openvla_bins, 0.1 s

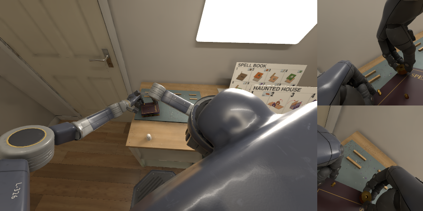R -22 -23 730, 0 62 79, 3 -78 62, 7, tips 13 37 123, 24 62 125, 6 57 123, -10 40 61, -21 40 55. L -112 -21 746, 36 28 89, -23 95 -20, 0, tips 21 -44 80, 18 -47 124, 6 -43 74, -10 -40 66, -22 -39 60. Base. Head -41 52. Camera 628, 0 -62 -79

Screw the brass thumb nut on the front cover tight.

128 128 128 128 128 128 0 128 127 129 128 128 128 128 128 128 128 128 128 128 128 128 128 128 128 128 128 128 1 128 128 128 128 128 128 128 128 128 128 128 128 128 128 128 128 128 128 128 128
